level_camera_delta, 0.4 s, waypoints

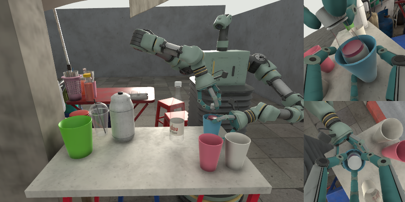R 277 278 735, 38 90 -22, -82 22 -52, 40, tips 0 -29 147, 24 13 147, -23 14 147. L 281 380 722, -96 26 -8, -11 -10 99, 104, tips 0 65 146, 50 -28 147, -50 -29 147. Camera 459, -1 32 95, 100 2 0

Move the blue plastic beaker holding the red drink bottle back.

R500500500500500500513t500492500i508505499m491505500 L506498501500500500512t500504500i509495500m491495500
